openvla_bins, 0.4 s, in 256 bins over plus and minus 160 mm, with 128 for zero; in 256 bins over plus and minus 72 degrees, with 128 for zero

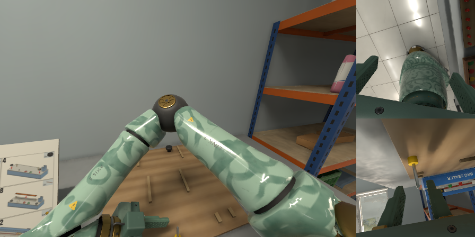R -29 271 281, 78 39 49, -38 -33 87, 34. L -369 414 -84, 6 95 30, 25 -31 92, 110. Base. Head -46 20. Camera 423, 0 -94 -35

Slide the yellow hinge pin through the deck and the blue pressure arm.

142 149 144 128 128 128 78 128 128 128 128 128 128 255 128 128 128 128 128
